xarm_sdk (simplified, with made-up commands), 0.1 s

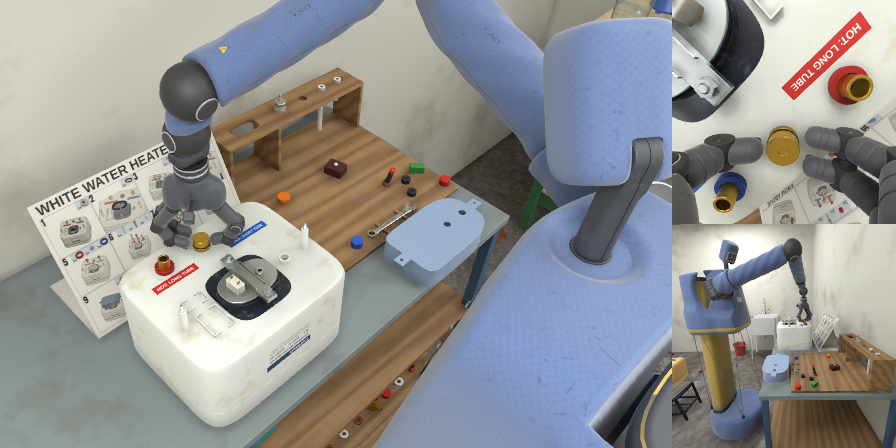R 684 100 216, 3 -2 -100, 69 73 0, 37, tips 0 -31 158, 15 28 160, -15 29 160. Base. Camera -83 527 1113, 50 -51 -70, -67 -74 7
arm.set_servo_cartesian([684.0, 100.3, 215.9, 179.8, 2.3, 136.5])
arm.set_gripper_position(204)
arm.move_thumb(0.0, -30.6, 158.0)
arm.move_index(15.2, 28.2, 159.8)
arm.move_middle(-15.2, 28.8, 159.9)
base.move(0.0, 0.0, 0.0)

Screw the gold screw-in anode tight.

arm.set_servo_cartesian([685.2, 99.2, 215.7, 180.7, 2.0, 161.1])
arm.set_gripper_position(205)
arm.move_thumb(0.0, -30.8, 158.1)
arm.move_index(15.2, 28.3, 159.7)
arm.move_middle(-15.2, 29.1, 159.8)
base.move(0.2, 0.0, 0.0)
